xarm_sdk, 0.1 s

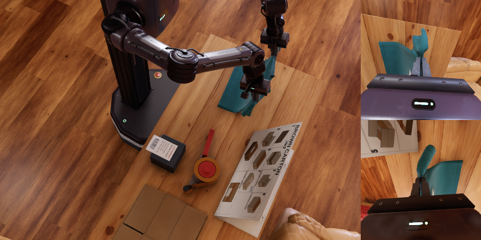R 591 -40 184, 22 4 -98, -97 -10 -22, 4. L 561 204 185, 22 3 -98, 97 10 22, 4. Base. Camera 713 -864 1624, -21 36 -91, 86 51 0
right.set_servo_cartesian([590.6, -40.3, 184.1, -167.3, 0.7, -83.7])
right.set_gripper_position(29)
left.set_servo_cartesian([561.0, 203.9, 184.8, 167.3, -0.4, 96.2])
left.set_gripper_position(29)
base.move(0.0, 0.0, 0.0)

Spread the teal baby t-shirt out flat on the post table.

right.set_servo_cartesian([604.2, -32.7, 202.1, -163.8, 0.4, -82.7])
right.set_gripper_position(42)
left.set_servo_cartesian([571.6, 210.6, 202.6, 163.8, -0.6, 97.2])
left.set_gripper_position(39)
base.move(-0.1, -0.2, 0.0)
